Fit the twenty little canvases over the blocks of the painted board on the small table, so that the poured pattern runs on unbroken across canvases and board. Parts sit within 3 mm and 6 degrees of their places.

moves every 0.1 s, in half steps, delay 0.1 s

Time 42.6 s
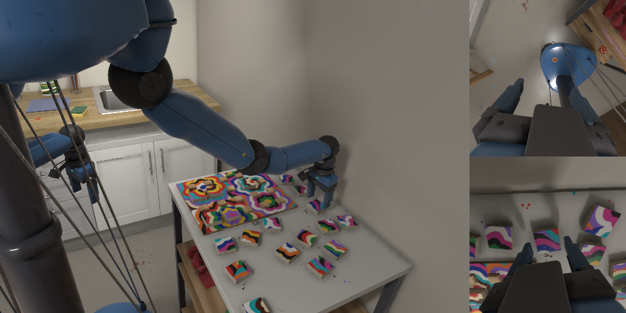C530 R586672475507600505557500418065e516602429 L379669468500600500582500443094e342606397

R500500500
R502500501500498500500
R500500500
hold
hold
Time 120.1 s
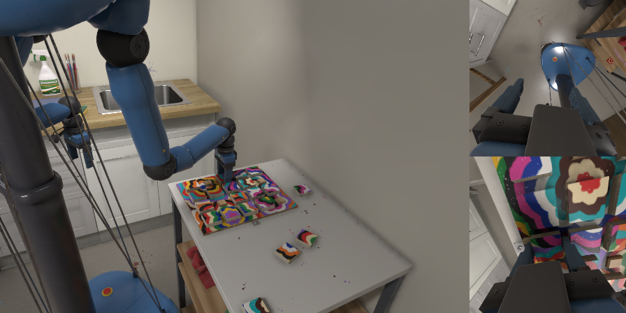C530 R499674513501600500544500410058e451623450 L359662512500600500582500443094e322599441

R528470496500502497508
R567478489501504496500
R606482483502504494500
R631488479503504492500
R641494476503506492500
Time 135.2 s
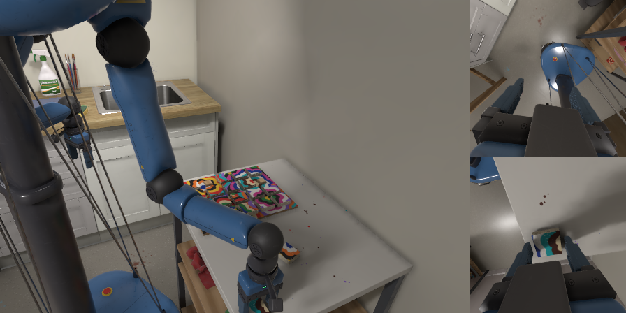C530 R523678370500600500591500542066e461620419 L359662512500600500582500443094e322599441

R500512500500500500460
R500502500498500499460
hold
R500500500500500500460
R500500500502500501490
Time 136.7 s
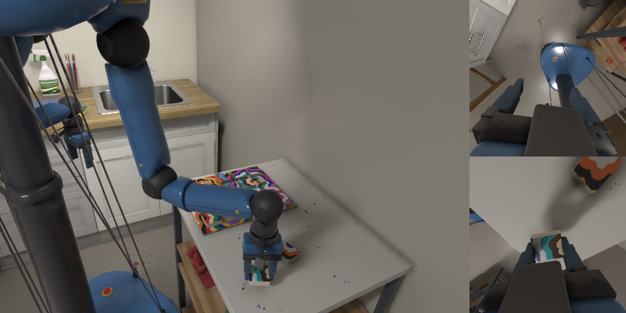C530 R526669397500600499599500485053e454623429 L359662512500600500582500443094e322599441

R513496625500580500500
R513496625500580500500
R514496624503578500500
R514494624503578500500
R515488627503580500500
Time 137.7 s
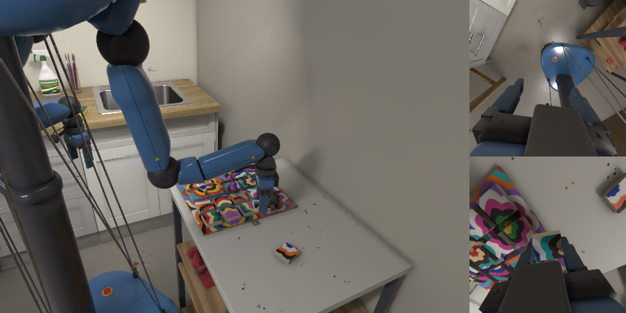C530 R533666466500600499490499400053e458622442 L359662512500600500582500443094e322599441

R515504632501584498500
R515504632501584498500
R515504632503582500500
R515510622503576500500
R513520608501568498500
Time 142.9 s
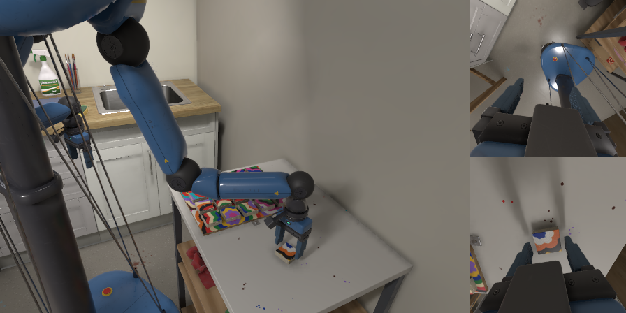C530 R550676418500600500567500425066e471619431 L359662512500600500582500443094e322599441

R500522500500500500460
R500510500500500500460
R500502500500500500460
R500500500500500500460
R500500500500500500490
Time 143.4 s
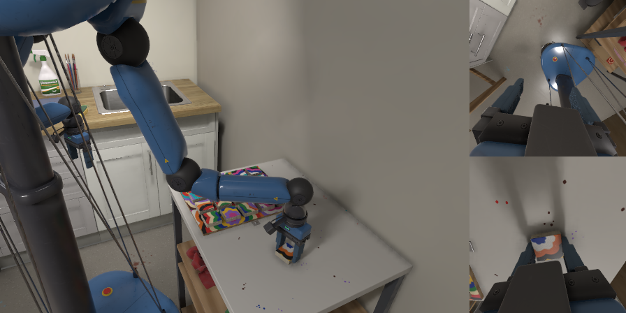C530 R550679418500600500567500425053e471619431 L359662512500600500582500443094e322599441

R500500500500500500490
R500496500500500500490
R500480500
R499462502500498500500
R493462510500492500500
R485472521500482500500
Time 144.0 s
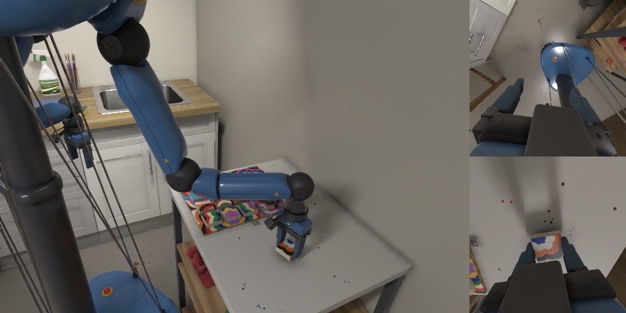C530 R550673419500600500569500427053e470619431 L359662512500600500582500443094e322599441

R463480547500456500500
R444484573500432500500
R430486590500418500500
R425484597502410501500
R425484601500406503500
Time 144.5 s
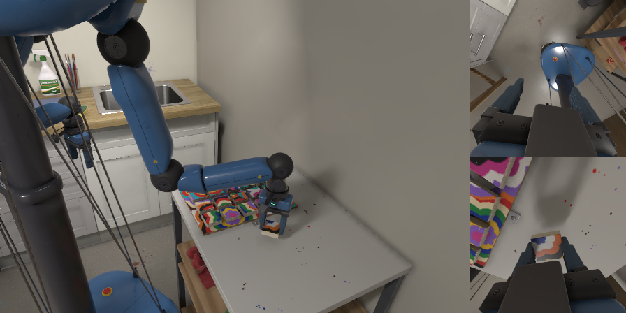C530 R534668439501600500599499483053e455623436 L359662512500600500582500443094e321599441

R425486601500406503500
R425492601502406501500
R425496601502406501500
R423500603502406501500
R425502601502406501500
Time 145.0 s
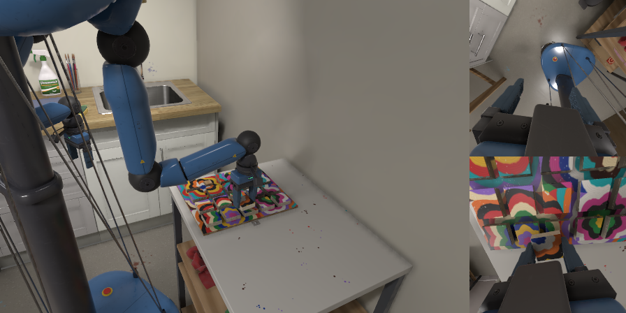C530 R513666467500600499574500567053e441624437 L359662512500600500582500443094e322599441

R425502601502406501500
R423504603502406501500
R423506603502406501500
R426510599502408501500
R434518591502416501500
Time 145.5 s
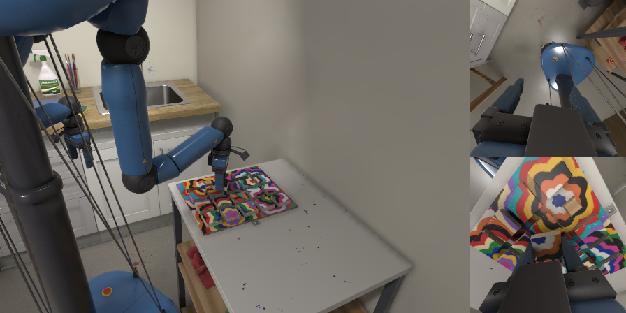C530 R492667494501600499493501600053e440624436 L359662512500600500582500443094e322599441

R445524576502432501500
R465518549502456501500
R484508525502478501500
R495502511
R498502503500498500500
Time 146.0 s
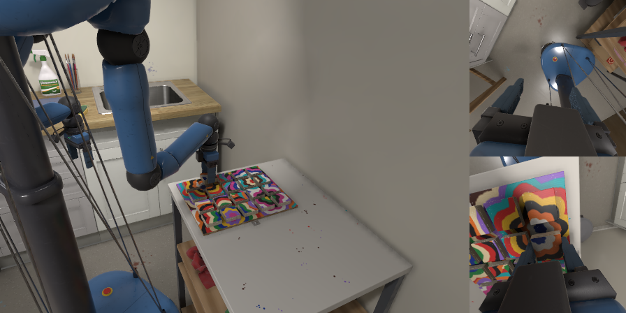C530 R483671506500600500457500590053e441624439 L359662512500600500582500443094e322599441

hold
hold
hold
R500514500
R500526500500500503500
R500526500
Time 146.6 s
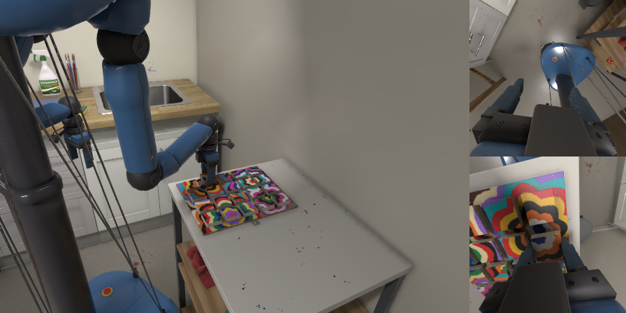C530 R483673506500600500457500590053e441624439 L359662512500600500582500443094e322599441

R500522500500500500510
R500512500501500498505
hold
hold
hold
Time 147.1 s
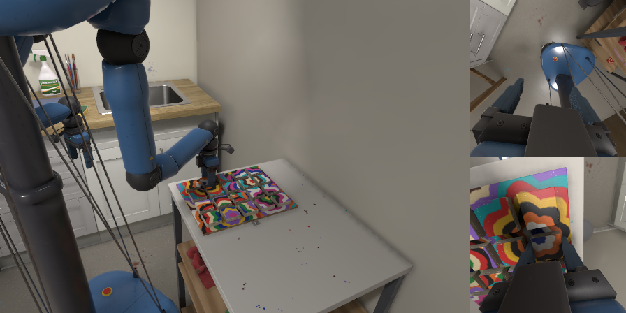C530 R483677506500600500457500590057e441624438 L359662512500600500582500443094e322599441

hold
R500500500
hold
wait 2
R500476500
R501454498
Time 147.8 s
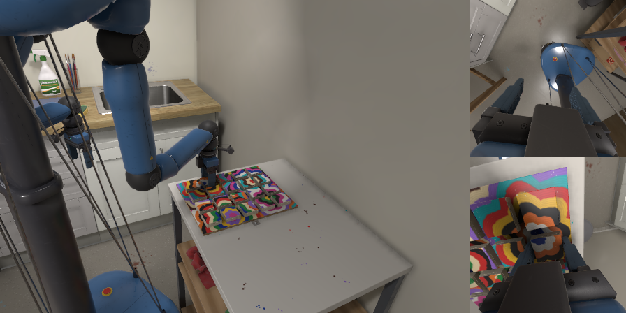C530 R483677506500600500457500590058e441624438 L359662512500600500582500443094e322599441

R509460494500504500500
R520474482500510500536
R545480458501524496500
R570482434502536494500
R581478415505544494500
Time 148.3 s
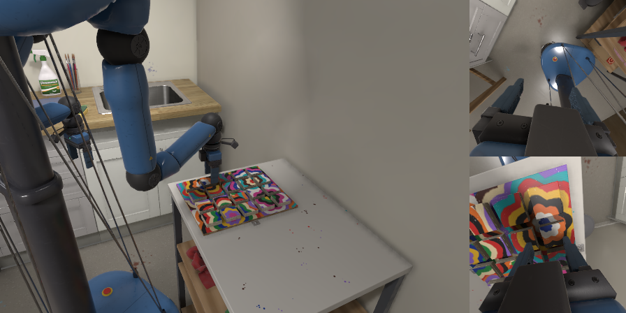C530 R493667497502600502473499596082e440624437 L359662512500600500582500443094e322599441

R583472402503548492500
R577470390501548491500
R567472383501548491500
R556472378503550492500
R544474374502550494500
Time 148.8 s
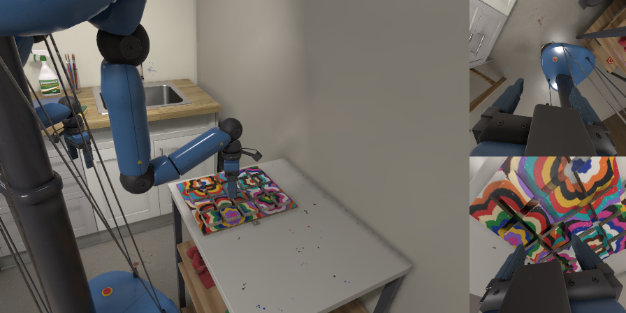C530 R511660470509600503513496599094e437624435 L359662512500600500582500443094e322599441

R532474370500550493500
R522472368500550493500
R507470364499550494500
R495472368499548494500
R484474385501544496500
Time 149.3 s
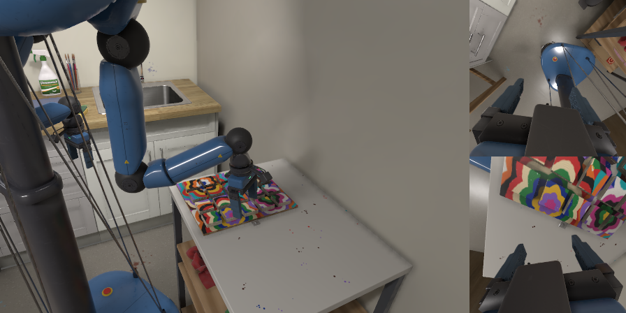C530 R517652434515599499557492582094e434624436 L359662512500600500582500443094e322599441

R482476405500538497500
R486482441498524499500
R493490473498512499500
R498496489
R499500494
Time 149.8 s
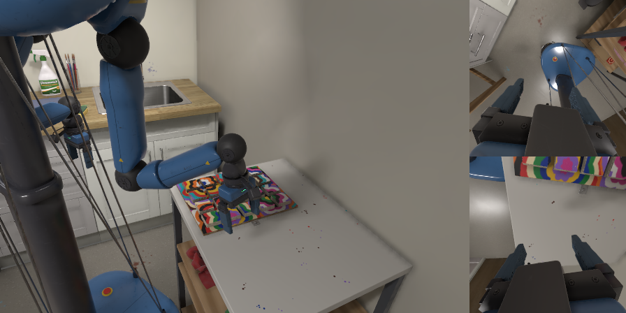C530 R513648417517598496575490565094e434624437 L359662512500600500582500443094e322599441

hold
hold
hold
hold
hold
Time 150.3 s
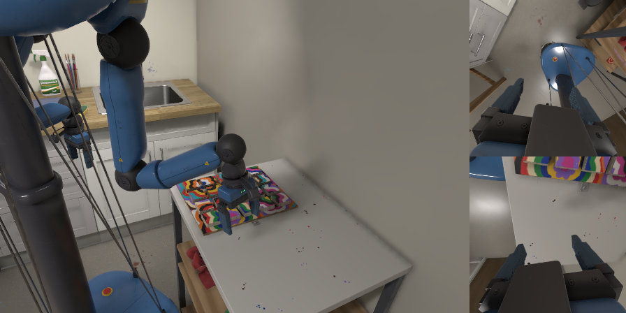C530 R513648416517598496575490565094e434624437 L359662512500600500582500443094e322599441

hold
hold
hold
hold
hold
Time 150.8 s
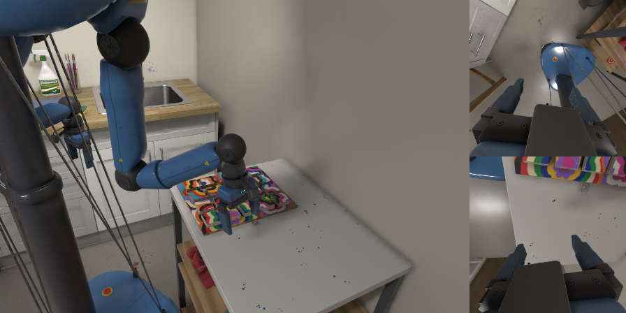C530 R513648416517598496575490566094e434624437 L359662512500600500582500443094e322599441

done
